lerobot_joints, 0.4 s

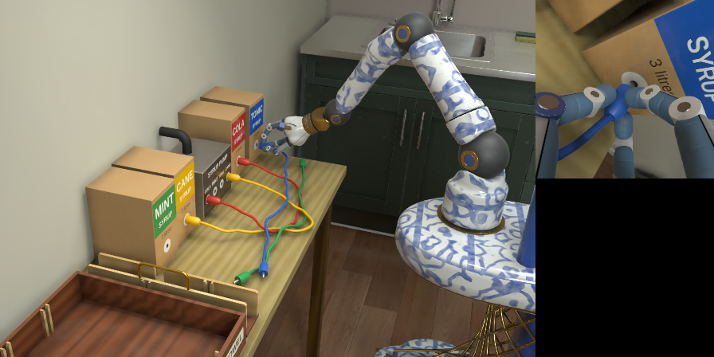R joints 38 42 9 109 -40 -28 76, 647 -253 59, 83 -9 -55, 18 -89 42, 14, tips 0 -18 145, 8 4 145, -16 8 145. Torso joints 470. Camera 213 1365 838, 23 -85 -47, -96 -27 2
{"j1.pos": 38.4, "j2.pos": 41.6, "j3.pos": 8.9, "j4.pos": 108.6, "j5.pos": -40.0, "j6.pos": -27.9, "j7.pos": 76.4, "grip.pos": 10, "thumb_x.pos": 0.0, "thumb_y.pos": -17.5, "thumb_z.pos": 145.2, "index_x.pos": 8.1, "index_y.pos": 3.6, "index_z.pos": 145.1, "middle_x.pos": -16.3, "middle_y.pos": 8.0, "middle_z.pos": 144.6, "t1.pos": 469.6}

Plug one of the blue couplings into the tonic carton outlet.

{"j1.pos": 39.0, "j2.pos": 40.2, "j3.pos": 8.4, "j4.pos": 112.0, "j5.pos": -39.5, "j6.pos": -30.1, "j7.pos": 75.2, "grip.pos": 0, "thumb_x.pos": -1.0, "thumb_y.pos": -7.4, "thumb_z.pos": 140.1, "index_x.pos": 6.1, "index_y.pos": -0.4, "index_z.pos": 143.2, "middle_x.pos": -6.2, "middle_y.pos": 1.2, "middle_z.pos": 139.6, "t1.pos": 469.6}
